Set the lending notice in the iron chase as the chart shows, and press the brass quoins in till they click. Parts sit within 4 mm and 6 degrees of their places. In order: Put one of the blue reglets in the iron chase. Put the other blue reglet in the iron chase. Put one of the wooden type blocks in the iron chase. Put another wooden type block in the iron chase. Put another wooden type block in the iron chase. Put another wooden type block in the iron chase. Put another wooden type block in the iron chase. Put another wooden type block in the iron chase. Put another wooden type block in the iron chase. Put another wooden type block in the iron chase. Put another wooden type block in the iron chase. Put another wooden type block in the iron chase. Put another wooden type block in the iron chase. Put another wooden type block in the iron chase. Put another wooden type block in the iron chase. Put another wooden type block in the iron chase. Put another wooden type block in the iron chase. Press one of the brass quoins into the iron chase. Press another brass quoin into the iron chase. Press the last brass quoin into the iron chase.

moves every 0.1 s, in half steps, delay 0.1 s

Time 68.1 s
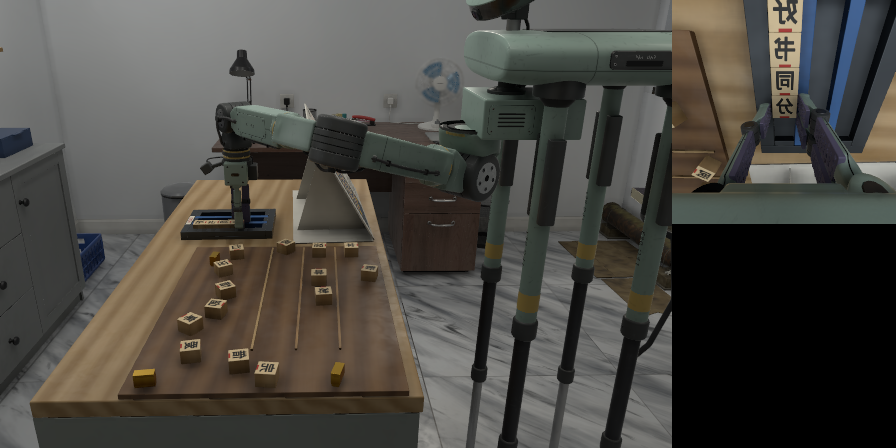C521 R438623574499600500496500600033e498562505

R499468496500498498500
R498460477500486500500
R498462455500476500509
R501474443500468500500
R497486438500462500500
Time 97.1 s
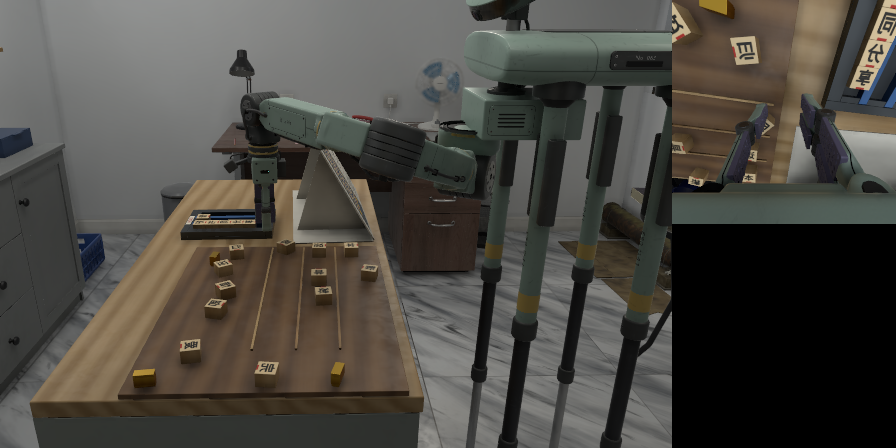C521 R458614547500600500476500597042e521559483

hold
R500500500
hold
R500500498500498498500
R507500493500484500500
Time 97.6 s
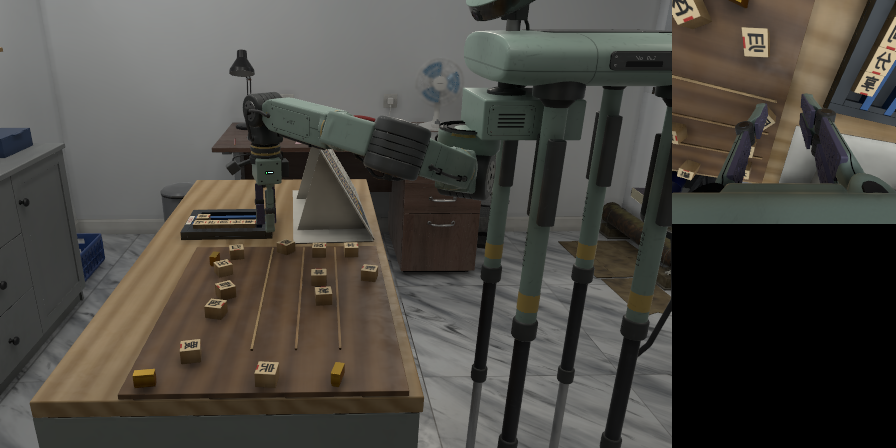C521 R459614547500600500472500596042e522559482

R514502488500468500500
R519502483500460500500
R519502483500460500500
R519502483500460500500e515514487
R519502485500458500500e514524482
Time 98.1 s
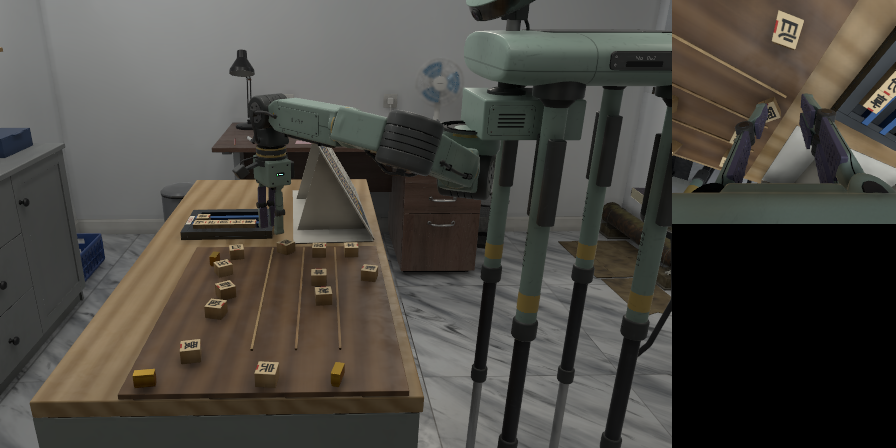C521 R464615543499600500439500580042e528557480

R517506485500460500500e517512487
R517508485500462498500e520496492
R517512487500470498500
R512514490500480500500
R507512495
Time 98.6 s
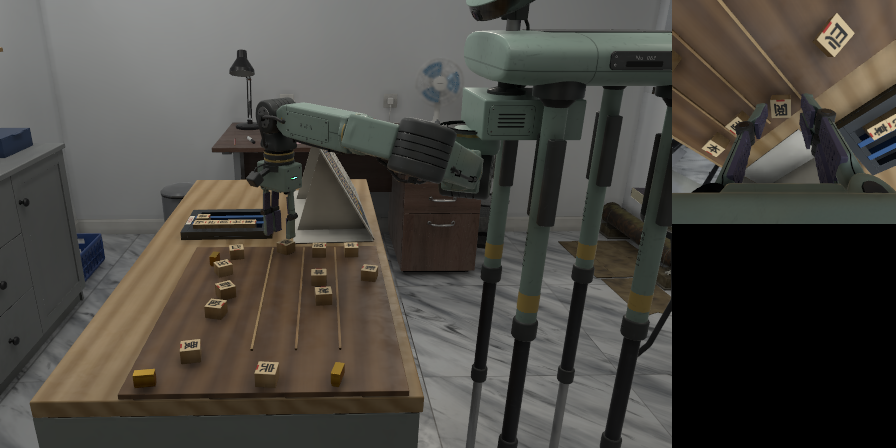C521 R467617540500600500421500561042e532559477

hold
hold
hold
R500508500
R500518498
R500522500
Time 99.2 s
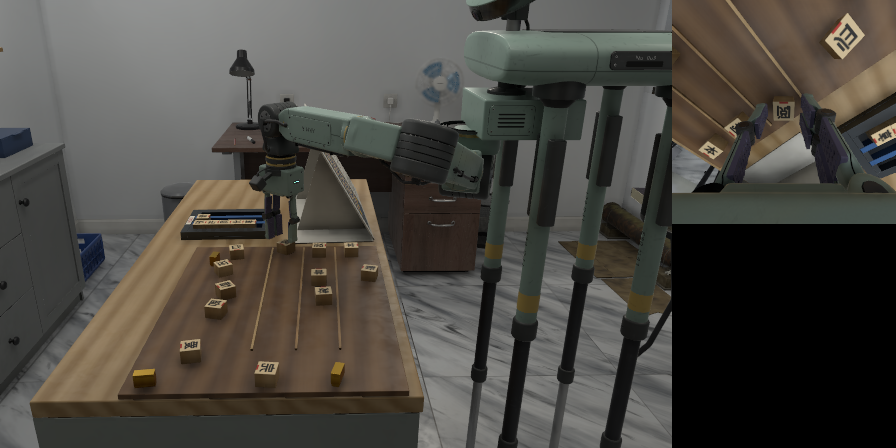C521 R468620539500600500421500561042e533559476

R500520500500500500479
R500514500
hold
R500502500
hold
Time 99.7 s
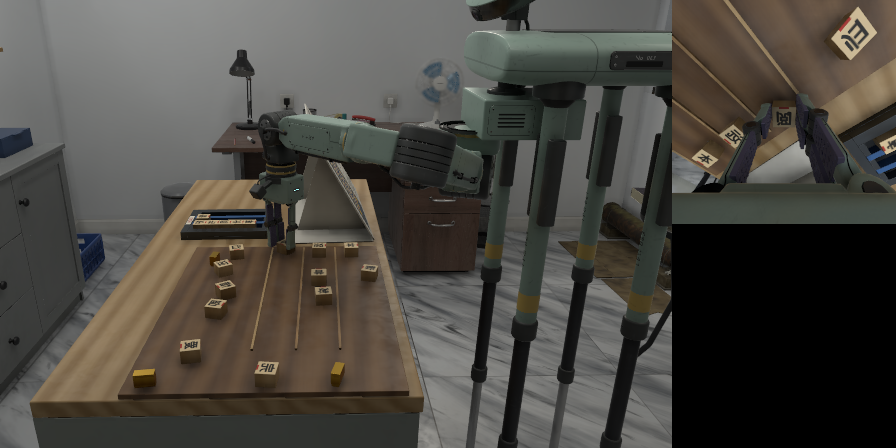C521 R468623539500600500421500561029e532561476

hold
hold
hold
R500486500500502500500
R500474500500508500500
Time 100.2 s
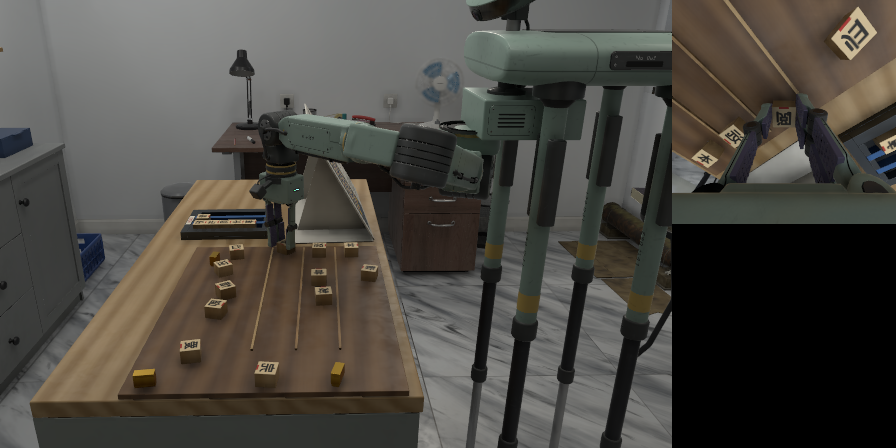C521 R468622539500600500421500561029e532560476

R500470500500520500500
R498474502500532500500
R495476505500540500500
R493480507500542500500
R490484510500540500500
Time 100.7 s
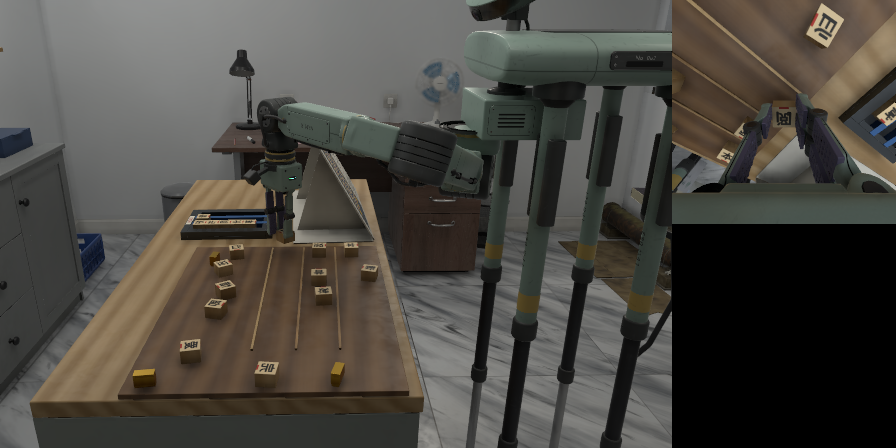C521 R467615540500600500441500581029e531560477

R487488514502540500500
R484492517502540500500
R483494515500540500500
R485494515500540502500
R485494515502538502500
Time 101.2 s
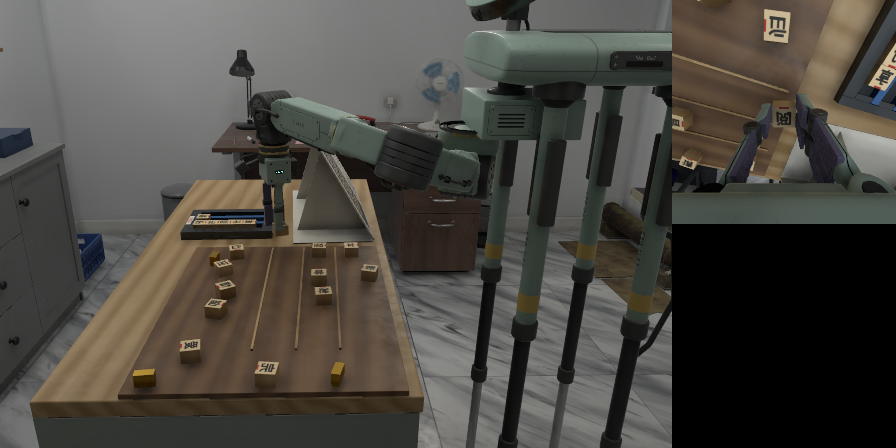C521 R463613544500600501474499596029e526562479

R490498510502524500500
hold
hold
hold
R495498507500516500500
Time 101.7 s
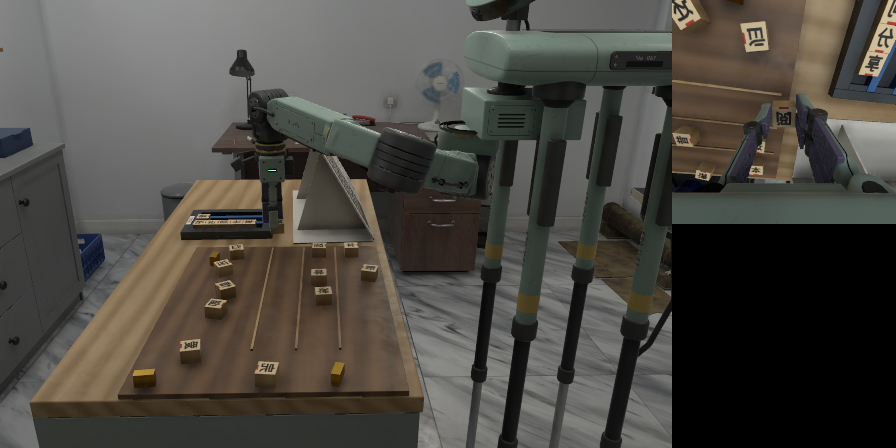C521 R462612545500600502484498599029e524563480

R487498514500534500500
R483498517500542500500
R483498517502540500500e473518511
R484498517502540500500e473520511
R484500517502540500500
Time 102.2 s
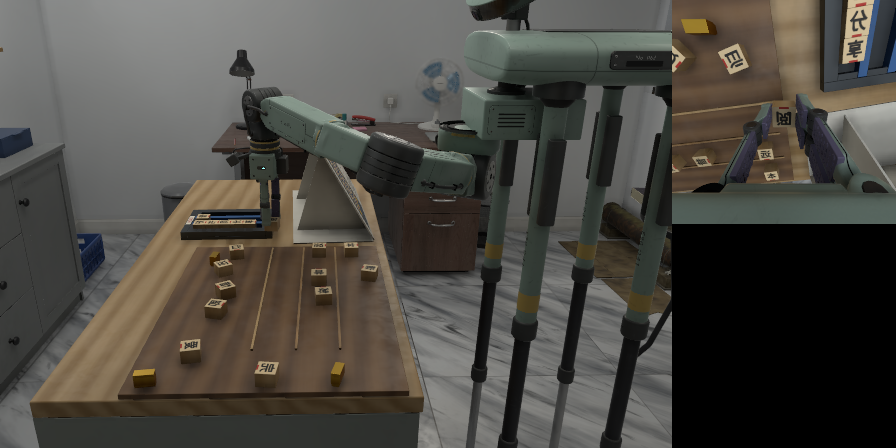C521 R458612549500600503518497598029e518567482

R484500517500540500500
R483500517500540500500
R483500517500540500500
R485500515502540500500e485492515
R484500517502542500500e489480516
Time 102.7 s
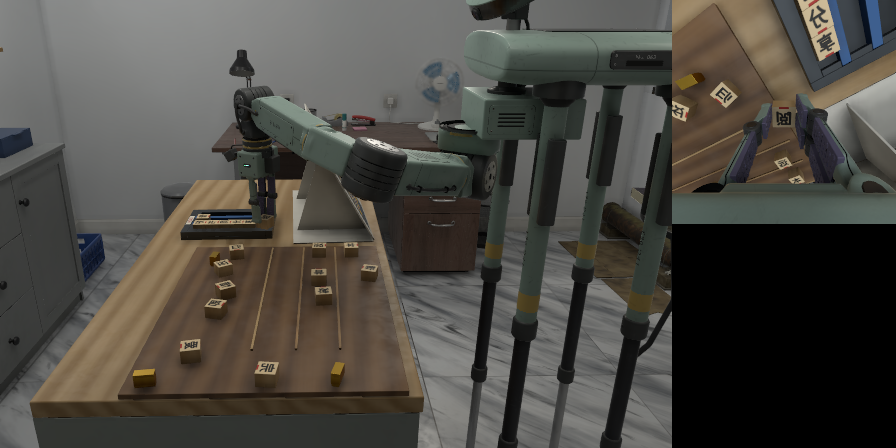C521 R454612554502600503552497585029e512568486

R485498515502540500500e487486516
R483500517502540500500
R483500517500540500500
R484500517500540500500
R485500515500540500500
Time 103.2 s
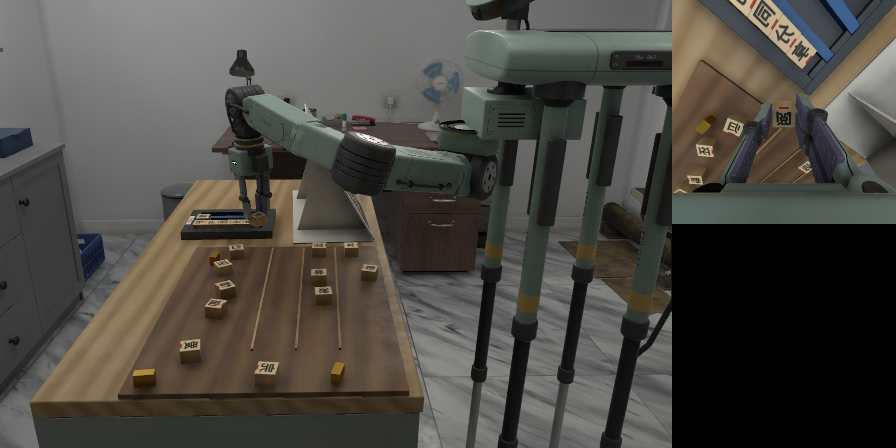C521 R449612558503600503579496561029e508568491

R485500515500540500500
R484500517500540498500e484494519
R484500517500540498500e488478522
R483500517500540500500e486484522
R483500517500540500500e481496523
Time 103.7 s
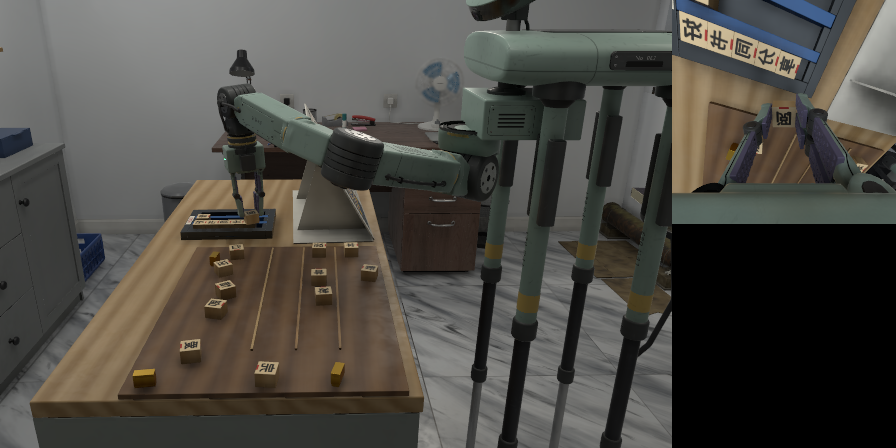C521 R445612562505600502596495529029e503566496

R484500517500540500500
R485500515500540500500
R483500515500540500500
R483500517500540498500
R484500517500540498500e485490524
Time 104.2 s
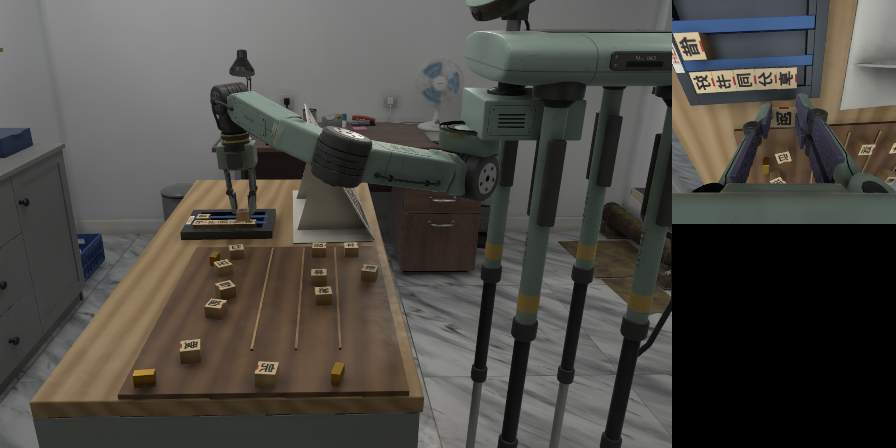C521 R441612567506600500600494493029e498567502

R484500517500540500500e489478524
R485498515500540500500e490484522
R484500517500540500500
R483500515500540500500
R483500517498540500500
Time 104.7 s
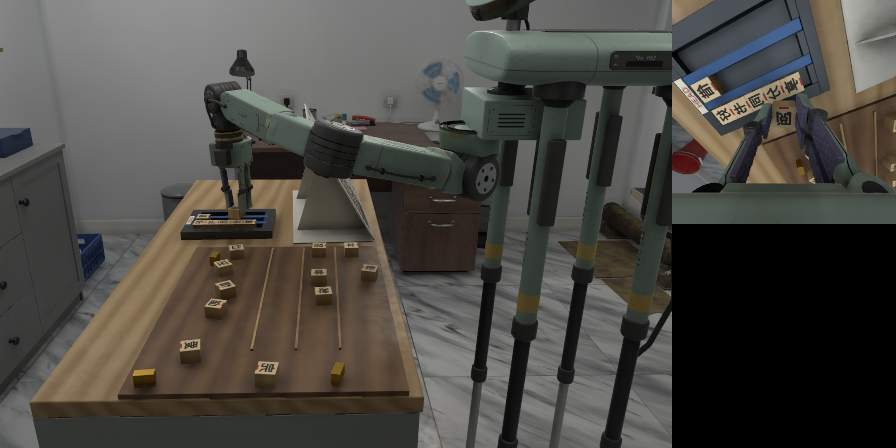C521 R437612571507600497590493457029e495565508

R483500515498540500500
R484500517498542500500
R485500515500540498500
R484500517500540500500
R483502517500540500500
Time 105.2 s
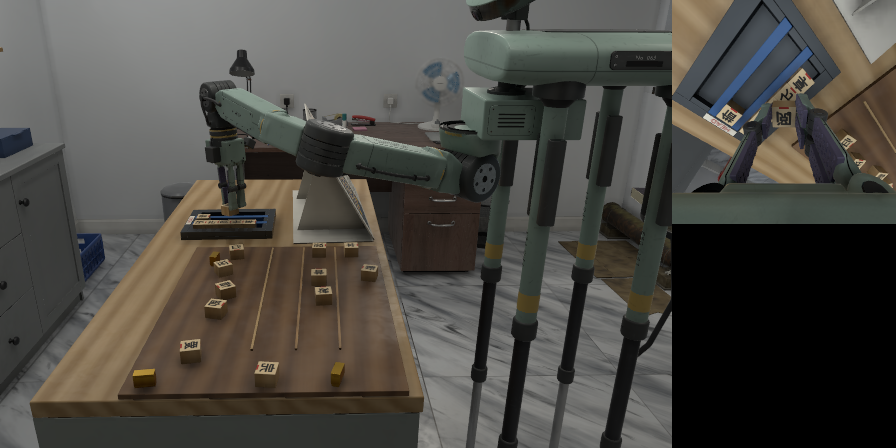C521 R433612575506600494569492428029e491566514

R483502517498540500500
R484502517498540500500e491490525
R485502515498540500500e496478524
R483500515500540500500e496484522
R483502515500540500500
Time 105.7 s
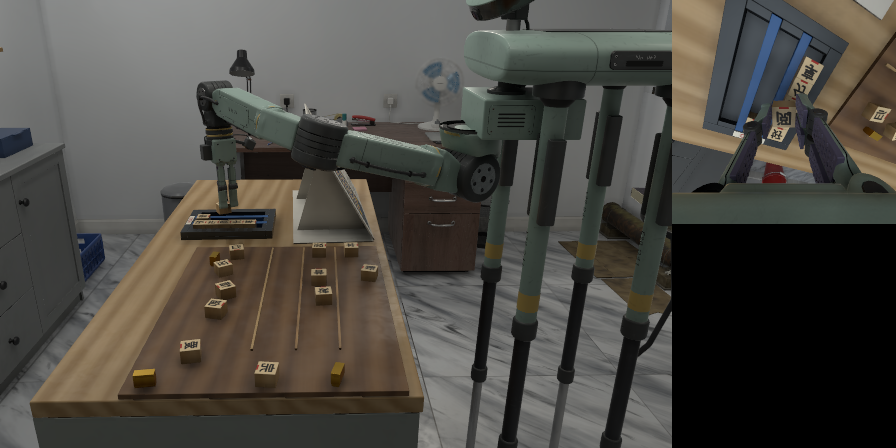C521 R428612579504600491538490408029e488564521

R484504517500540500500
R484506517498542502500
R483508515498538502500
R485514515500526500500
R488518512500512500500
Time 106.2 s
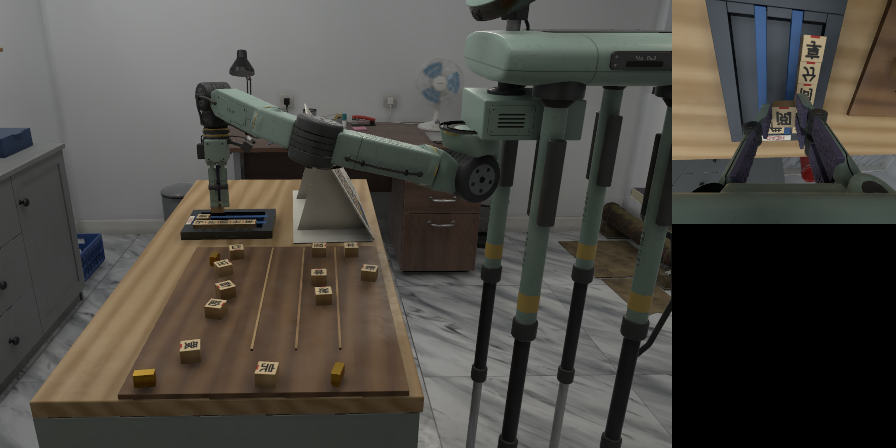C521 R424614584501599490507490401029e486566526

R495514507
hold
R500500500
hold
hold
R500500500500502500500
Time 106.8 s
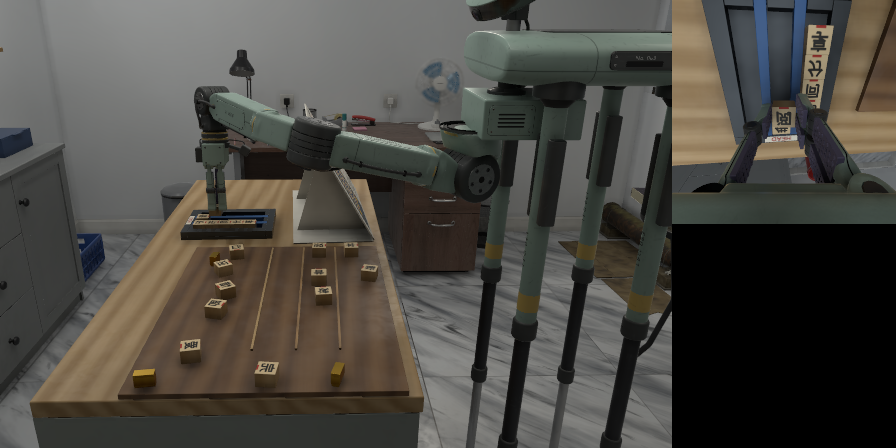C521 R423616585501599489505489401029e486566527

hold
hold
R500512500499498496500
R500524502497496493500
R499524504
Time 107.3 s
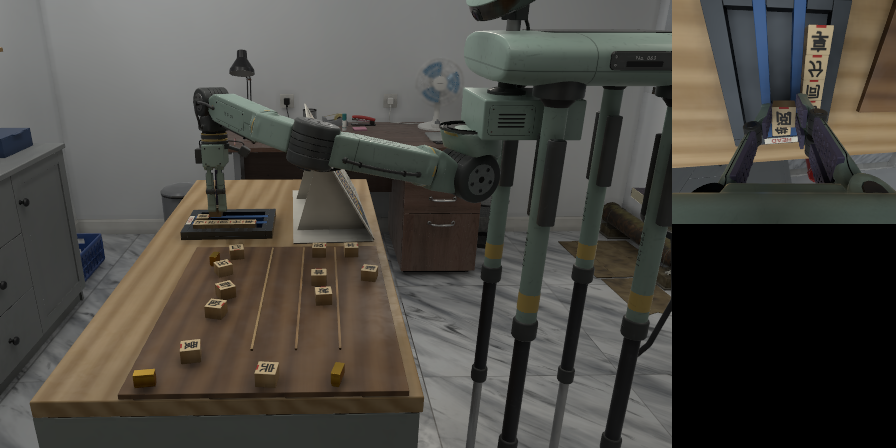C521 R423618585503599489505489401029e485568528

R499514506
R498510502506500501500
R496512497514500501500
R497514495516500501500
R497512495512500500510
